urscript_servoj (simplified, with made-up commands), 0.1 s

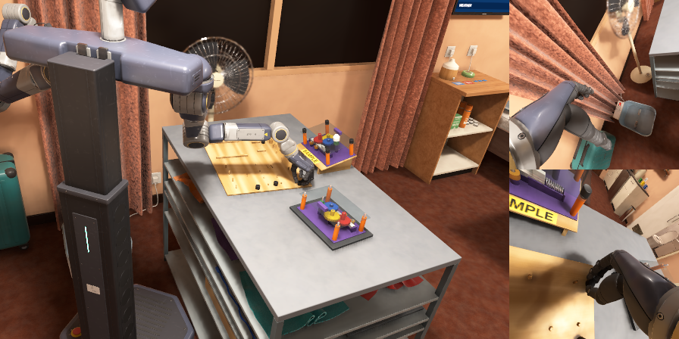R joints -11 43 78 80 -52 -54 18, 438 -532 26, 0 0 -100, 22 -98 0, 9, tips 15 32 124, 24 56 125, 6 57 125, -10 40 60, -21 40 54. L joints 93 67 -43 99 75 -100 -10, 367 495 325, 0 0 -100, -100 0 0, 96, tips 15 12 123, 21 -106 124, 4 -106 125, -13 -107 122, -28 -104 102. Torso joints 661. Base. Camera -1013 -669 924, 84 19 -52, 28 -96 10
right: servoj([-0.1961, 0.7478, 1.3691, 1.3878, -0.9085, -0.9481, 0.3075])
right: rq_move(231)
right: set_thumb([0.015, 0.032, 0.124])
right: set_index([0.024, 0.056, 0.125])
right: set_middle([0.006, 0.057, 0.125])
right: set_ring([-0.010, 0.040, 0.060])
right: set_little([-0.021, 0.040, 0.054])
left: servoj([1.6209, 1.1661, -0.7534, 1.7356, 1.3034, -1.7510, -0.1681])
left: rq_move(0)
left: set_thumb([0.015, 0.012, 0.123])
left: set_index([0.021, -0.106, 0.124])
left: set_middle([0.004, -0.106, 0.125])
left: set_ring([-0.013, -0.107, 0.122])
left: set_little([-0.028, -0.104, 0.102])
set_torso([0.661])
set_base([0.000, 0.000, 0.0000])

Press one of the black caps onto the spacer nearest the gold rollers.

right: servoj([-0.1856, 0.7727, 1.3498, 1.4402, -0.9009, -1.0000, 0.2574])
right: rq_move(255)
right: set_thumb([0.016, 0.047, 0.119])
right: set_index([0.022, 0.047, 0.122])
right: set_middle([0.006, 0.050, 0.122])
right: set_ring([-0.010, 0.041, 0.057])
right: set_little([-0.021, 0.041, 0.053])
set_base([0.000, 0.000, -0.0001])
